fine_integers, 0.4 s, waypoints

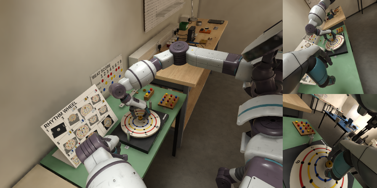R 682 -2 102, -1 0 -100, -90 -44 1, 36, tips 22 30 153, 33 86 154, 9 86 154. L 598 388 215, 1 0 -100, -42 91 0, 42, tips 22 -27 153, 34 -89 154, 9 -89 154. Base. Camera 246 748 923, 39 -70 -60, -89 -46 -4
68168,-158,10227,26637,-16553,-58,3629,2153,2960,15334,3318,8628,15447,934,8631,15400,59753,38772,21476,-6645,30574,-11,4226,2159,-2659,15282,3356,-8913,15425,853,-8938,15423,0,0,0

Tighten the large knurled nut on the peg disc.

68184,-214,10190,26591,-16570,63,2321,2168,3722,15335,3371,8080,15456,934,7978,15400,59710,38764,21500,-6645,30573,-12,4225,2170,-2650,15284,3352,-8908,15427,851,-8997,15435,14,23,-1
